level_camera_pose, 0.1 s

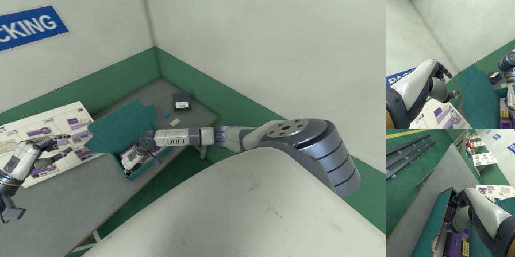R -296 680 221, -20 97 10, -76 -9 -65, 38, tips 15 10 125, 15 81 125, 6 44 68, -10 40 60, -21 39 55. L -438 416 214, 32 58 75, -23 81 -53, 22, tips 15 -21 124, 15 -73 125, 7 -44 74, -10 -40 66, -21 -39 59. Base. Camera 1518, 0 83 56, 100 0 0
R426670305480597510424491435038t500500500i500500500m500500500r500500500l500500500 L390604303532558575477581447022t500500500i500500500m500500500r500500500l500500500 B500500500

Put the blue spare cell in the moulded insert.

R426666305480597510424491435037t500501500i500501500m500499505r500500501l500500502 L390604303532558575477581447023t500499500i500501500
